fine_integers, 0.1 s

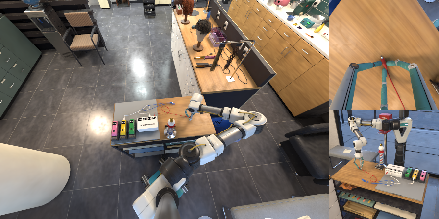R 258 -562 11, 0 -1 -100, 32 95 -1, 17, tips 0 -14 199, 13 7 199, -13 8 199. Base. Head -42 60. Camera 46 -55 1027, 37 -33 -87, -67 -74 0
25844,-56212,1147,-5148,-30977,85,1675,0,-1429,19947,1287,725,19914,-1327,755,19907,0,0,0,-7340,10477

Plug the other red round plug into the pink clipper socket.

25836,-56118,936,-5107,-30980,-10,48,0,-929,19947,946,565,19906,-1027,555,19906,-2,15,1,-7329,10475
